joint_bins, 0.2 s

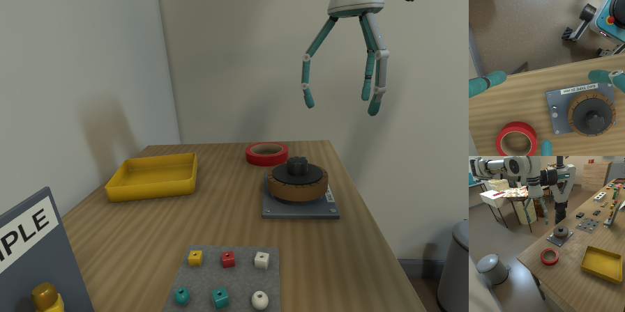R joints 140 63 -120 117 -70 90 141, 422 -246 156, -1 -1 -100, 3 100 -1, 120, tips 0 -66 200, 58 33 200, -58 33 200. Torso joints 252. Base. Camera 184 258 270, 70 -62 -37, -68 -73 -8

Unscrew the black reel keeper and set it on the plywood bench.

124 112 129 127 131 117 141 147 128 134 128 123 126 128 133 126 128 128 128 128 128
